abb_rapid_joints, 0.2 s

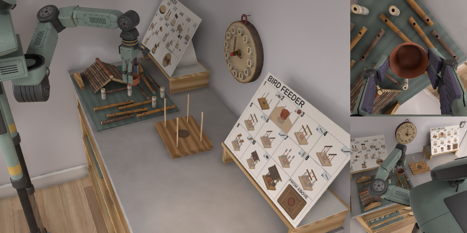R joints -72 110 75 115 66 95 -2, 633 71 171, 0 1 -100, -70 -72 -1, 64. Torso joints 602. Base. Camera 233 -1357 982, 32 76 -57, 92 -38 1
MoveAbsJ [-71.6,110.4,75.0,114.6,65.7,94.8,-2.5], vmax, fine, tool0;
g_MoveTo 63.6;
Set_torso [602.5];
Set_base [0.0,0.0,0.0];

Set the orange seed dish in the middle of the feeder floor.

MoveAbsJ [-63.0,111.7,75.0,110.3,64.6,95.8,-15.0], vmax, fine, tool0;
g_MoveTo 58.9;
Set_torso [604.1];
Set_base [0.0,0.1,0.0];
